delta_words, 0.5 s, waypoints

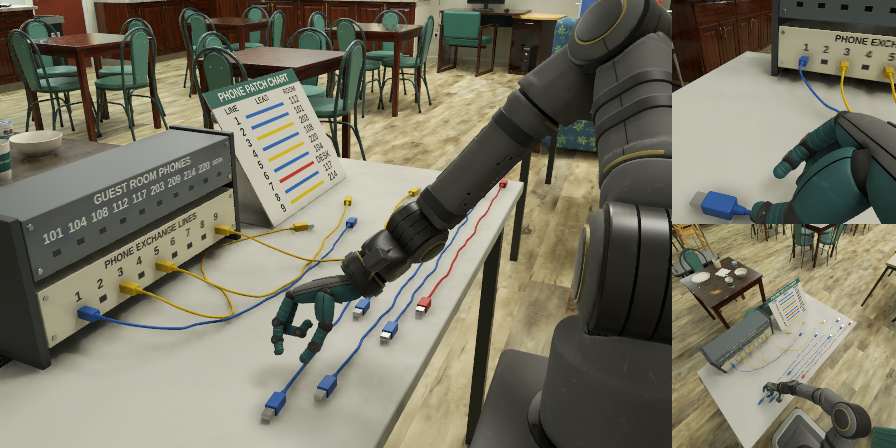R -55 441 632, -32 75 -59, -88 0 48, 14, tips 13 21 104, 13 58 105, 5 36 62. Base. Camera 1312, 0 39 92, 100 0 0

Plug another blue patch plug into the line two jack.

R left 15 down 24 near 38 tipleft 1 close 1t500500500i500500500m500500500 B500500500
